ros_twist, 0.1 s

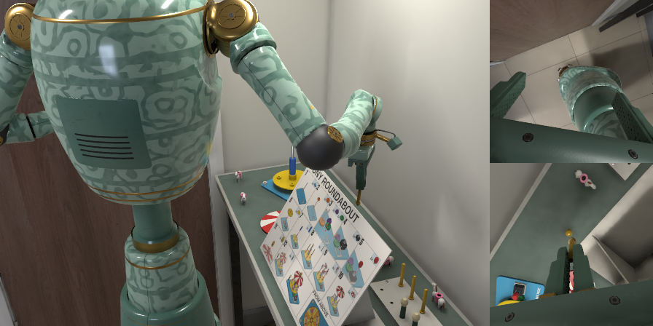R 151 -527 212, -2 -4 -100, -98 19 1, 6. L 236 198 177, 21 -2 -98, -12 -99 0, 110. Base. Camera -1016 -500 866, 86 21 -46, 22 -98 -4

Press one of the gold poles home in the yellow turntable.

right_twist: {linear: {x: 0.210, y: 0.165, z: -0.004}, angular: {x: 0.05, y: 0.03, z: 0.05}}
right_gripper: {position: 0.000}
left_twist: {linear: {x: 0.000, y: 0.000, z: 0.000}, angular: {x: 0.00, y: 0.00, z: 0.00}}
left_gripper: {position: 0.110}
cmd_vel: {linear: {x: 0.000, y: 0.000}, angular: {z: 0.00}}
